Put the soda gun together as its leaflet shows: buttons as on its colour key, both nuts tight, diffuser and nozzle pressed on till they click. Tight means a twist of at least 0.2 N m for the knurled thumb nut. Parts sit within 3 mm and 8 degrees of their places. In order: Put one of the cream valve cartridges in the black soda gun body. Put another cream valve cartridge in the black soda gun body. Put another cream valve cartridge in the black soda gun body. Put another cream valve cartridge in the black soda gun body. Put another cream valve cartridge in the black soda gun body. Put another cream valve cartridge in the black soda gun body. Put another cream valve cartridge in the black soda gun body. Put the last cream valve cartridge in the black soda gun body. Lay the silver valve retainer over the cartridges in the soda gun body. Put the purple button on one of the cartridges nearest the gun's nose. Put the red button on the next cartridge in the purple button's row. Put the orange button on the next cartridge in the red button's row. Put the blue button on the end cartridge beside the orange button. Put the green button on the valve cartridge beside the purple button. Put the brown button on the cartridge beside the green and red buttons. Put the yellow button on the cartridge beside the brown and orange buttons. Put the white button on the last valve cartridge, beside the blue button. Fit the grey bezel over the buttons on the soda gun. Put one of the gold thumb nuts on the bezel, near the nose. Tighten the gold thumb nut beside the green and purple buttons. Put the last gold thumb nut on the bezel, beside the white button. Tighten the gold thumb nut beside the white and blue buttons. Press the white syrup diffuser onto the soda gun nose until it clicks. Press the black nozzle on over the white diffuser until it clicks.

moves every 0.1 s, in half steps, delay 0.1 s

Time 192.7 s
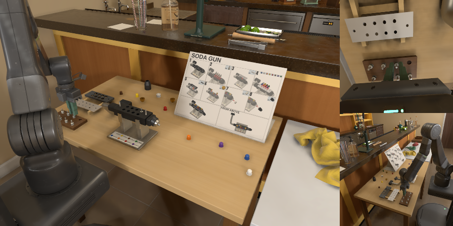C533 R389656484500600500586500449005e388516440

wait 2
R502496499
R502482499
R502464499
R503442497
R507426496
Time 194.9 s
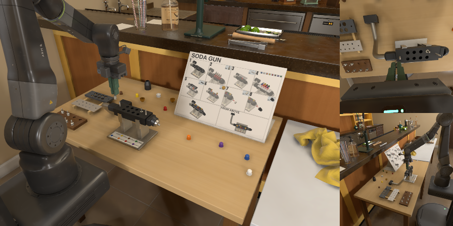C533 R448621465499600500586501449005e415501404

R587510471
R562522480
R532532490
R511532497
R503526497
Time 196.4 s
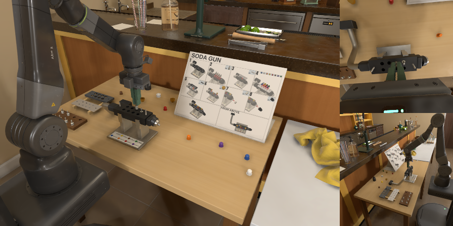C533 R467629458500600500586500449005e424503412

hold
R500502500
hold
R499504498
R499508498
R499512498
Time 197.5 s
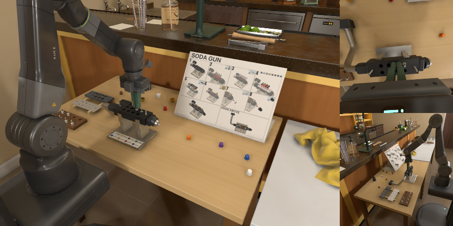C533 R467633458500600500586500449005e425504415

R500500500
hold
R499500498502500501515
hold
hold
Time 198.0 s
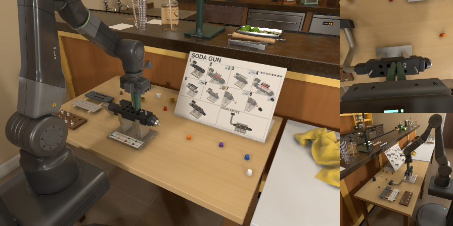C533 R467633458500600500586500449005e426504415

R500498500
R500496500
R500482500
R496468501
R477462506
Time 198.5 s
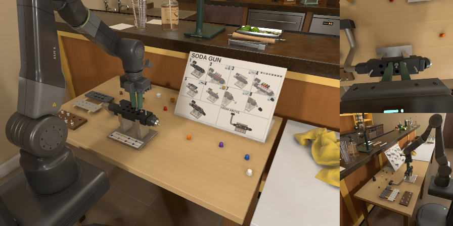C533 R468632458499600500586501449020e425504414

R457464513
R431478524
R410492530
R398498535
R396500535500500500500
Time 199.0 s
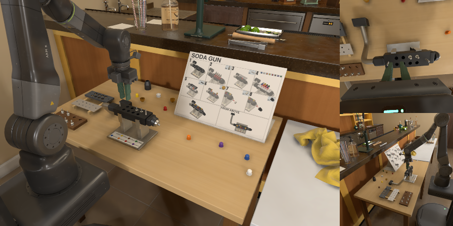C533 R453625463500600500586500449020e417501408

R398500535
R398500535
R398500535
R396500535
R396500537
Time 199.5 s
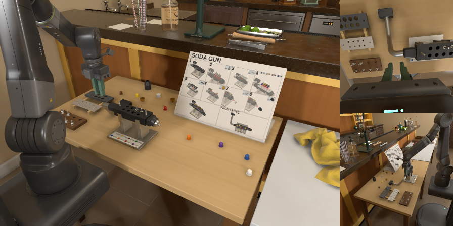C533 R425625473501600500586499449020e409501409

R398500537
R398500535
R399506533
R405524533
R414544532
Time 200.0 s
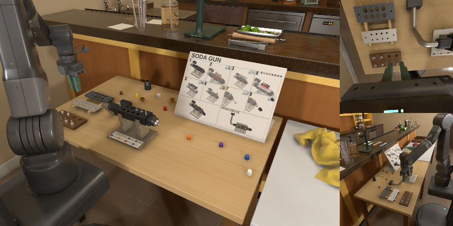C533 R397625483501600500586499449020e399504415

R433570524
R454586516
R476584510
R491572504
R498552499
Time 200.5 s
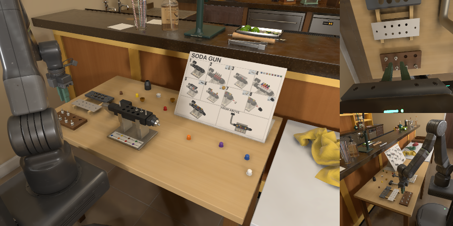C533 R381644489501600500586499449020e388512432

R501536498
R501518498
R501504498
hold
hold
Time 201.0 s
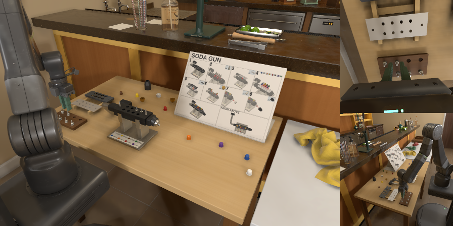C533 R380652489500600500586500449020e385516439

hold
hold
R502498499
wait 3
R502506499
R502514499
R501516498
R501512498
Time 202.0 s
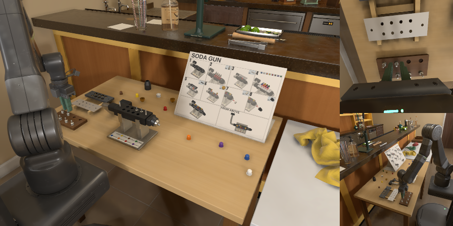C533 R381655489500600500586500449020e385517440

R501506498
hold
hold
R501500498500500500481
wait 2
R502498499
hold
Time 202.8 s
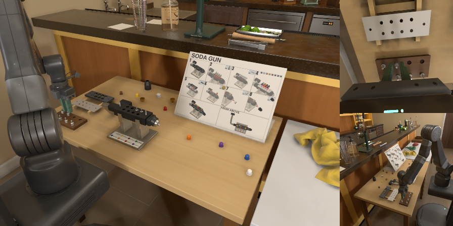C533 R381656489500600500586500449020e384518441

hold
R501496498
R501482498
R501462498
R503438497
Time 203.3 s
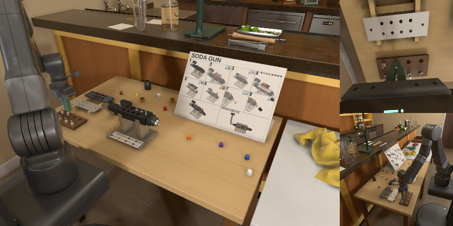C533 R381653489500600500586500449005e384517440

R510422495
R521410491
R532404488
R551410481
R570426474
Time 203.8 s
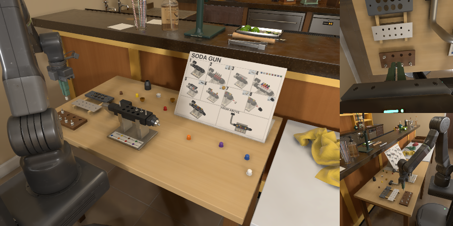C533 R386630487500600500586500449005e393507424

R585450470
R595470467
R602486465
R604496465
R604500465
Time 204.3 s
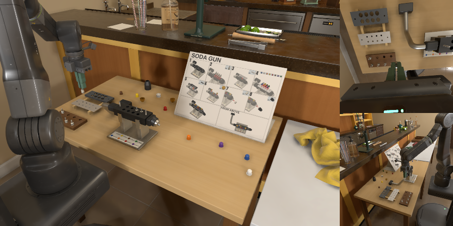C533 R411620479499600500586501449005e404502409

R604502465
R604502463
R604502463
R604500465
R604500465
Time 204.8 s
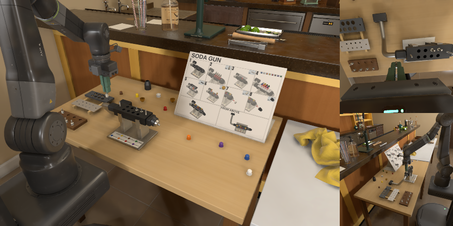C533 R439620469499600500586501449005e412501405

R599504466
R590508470
R564520479
R537532488
R516534494
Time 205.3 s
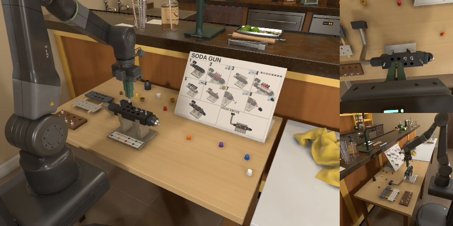C533 R461623461499600500586501449005e419501407

R505526497
R500514500
hold
hold
hold
R501502498
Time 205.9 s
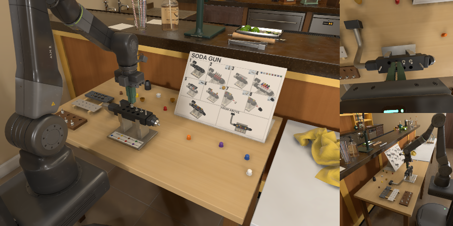C533 R462628461500600500586500449005e422503412

R501504498
R498506499
R498508499
R499510498
R501512498
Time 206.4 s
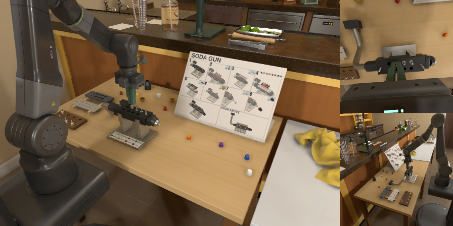C533 R462630461500600500586500449005e422503413

R500516500
R500516500
R499508498
hold
hold
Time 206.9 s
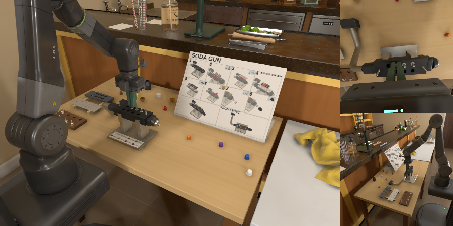C533 R462633461500600500586500449005e423504415

hold
R500500500500500500515
hold
hold
hold
hold
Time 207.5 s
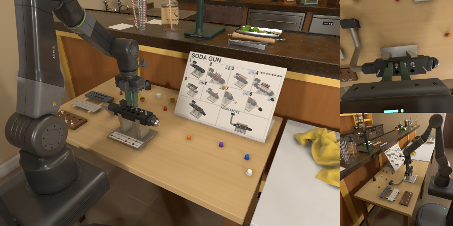C533 R462633461500600500586500449020e423504415

hold
R499490498
R499472498
R487462502
R466464511
R440472522
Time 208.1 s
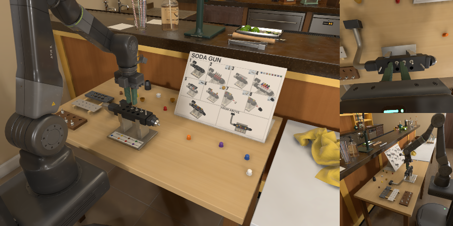C533 R461628461500600500586500449020e421503412

R414486532
R400496536
R396500535
R394502536
R394500536
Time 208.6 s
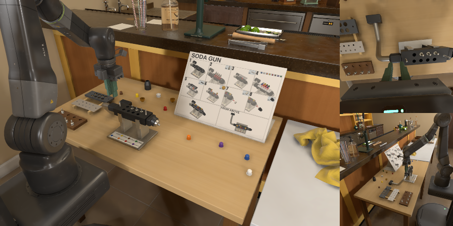C533 R439625470501600500586499449020e413501409

R396500537
R396500537
R395500539
R395500539
R396502537
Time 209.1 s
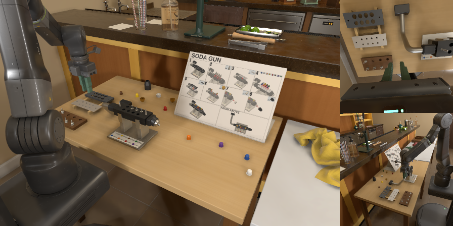C533 R410625480501600500586499448020e404503413

R396502537
R398512535
R405528535
R418554531
R440580522
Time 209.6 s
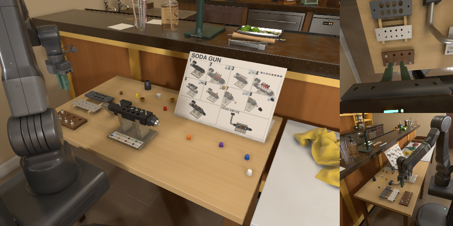C533 R382628491501600500586499449020e392507423

R463588514
R484582506
R496566501
R500546500
R501526498
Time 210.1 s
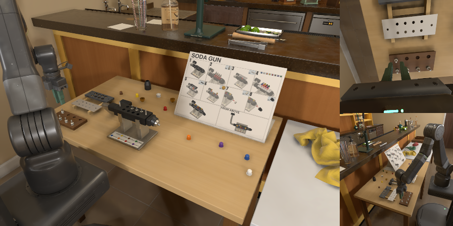C533 R372649494500600500586500449020e382517438

R501510498
R501502498
hold
hold
R501506498500498500500
R501514498
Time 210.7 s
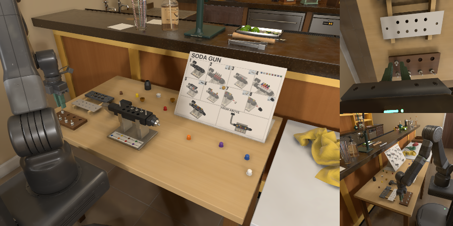C533 R372653494500600500586500449020e381519440

R500516500
R500512500
R502506499
hold
R501500498
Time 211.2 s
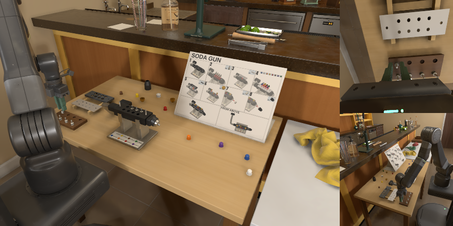C533 R372656495500600500586500449020e379521443

hold
hold
hold
R502498499500500500481
hold
R501498498
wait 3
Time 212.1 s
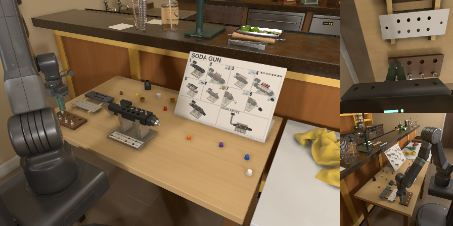C533 R372656494500600500586500449005e379521443

R501490498
R501472498
R503448497
R507426498
R516410494
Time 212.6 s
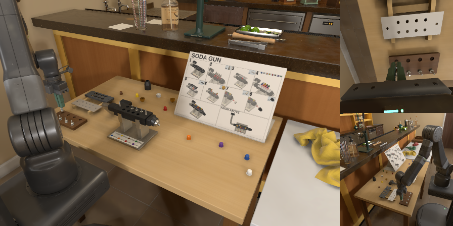C533 R372650494500600500586500449005e381518439

R528402489
R547406482
R565418475
R582440469
R595464465
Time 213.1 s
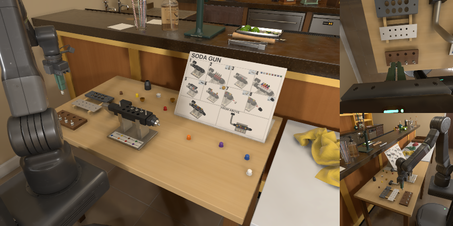C533 R382626491500600500586500449005e393506421

R602484463
R606494464
R607498462
R607500462
R607500462
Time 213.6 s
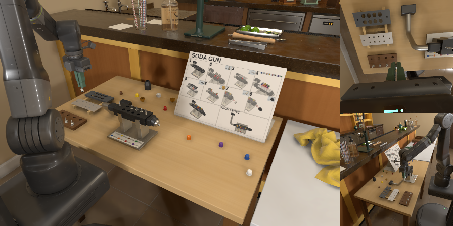C533 R410621481499600500586501449005e405502411

R607502462
R606502464
R606500464
R604502463
R600504464
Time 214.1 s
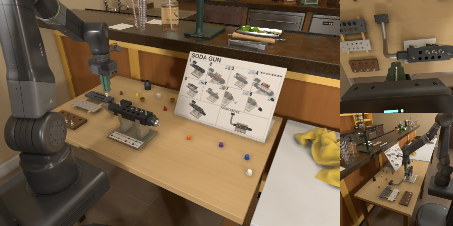C533 R439621471499600500586501449005e412501406

R581512471
R554526480
R528534489
R511532497
R502522499
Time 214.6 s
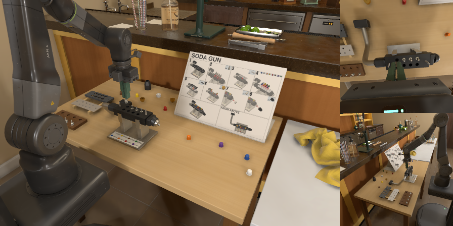C533 R457625464500600500586500449005e419502410

hold
hold
hold
R500502500
R500504500
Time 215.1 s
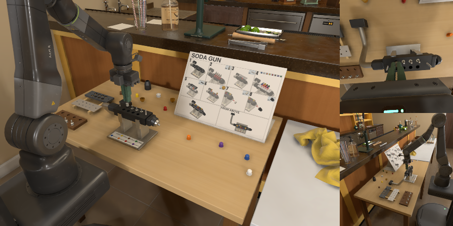C533 R457628464500600500586500449005e420503412

R498506499
R498508499
R498510499
R501512498
R501516498
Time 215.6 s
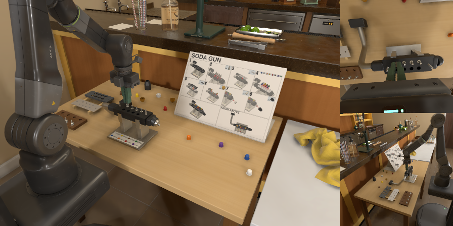C533 R457630464500600500586500449005e420503414

R501516498
hold
hold
R500500500
hold
hold
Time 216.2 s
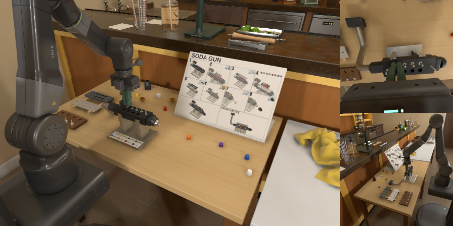C533 R457633464500600500586500449005e421504416

hold
R498500499
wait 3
R500500500500500500515
hold
hold
R499500498
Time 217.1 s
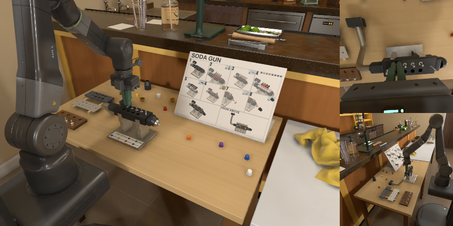C533 R457633464500600500586500449015e421504416

R499500498
hold
R500490500
R500476500
R490464499
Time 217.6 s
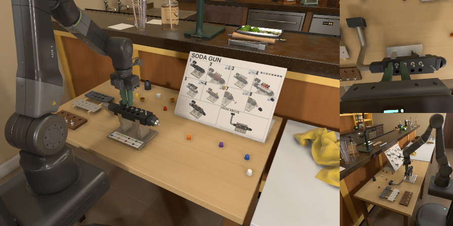C533 R457632465500600500586500449020e421504416

R469462499
R443470502
R418486504
R403496505
R396498508
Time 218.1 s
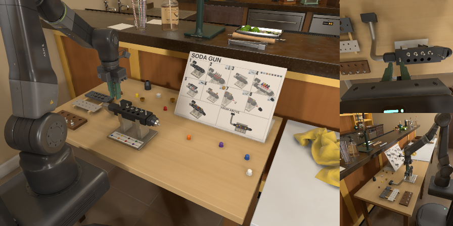C533 R443625465501600500586499449020e414501408

R396498508
R396500508
R396502508
R396504508
R398516506
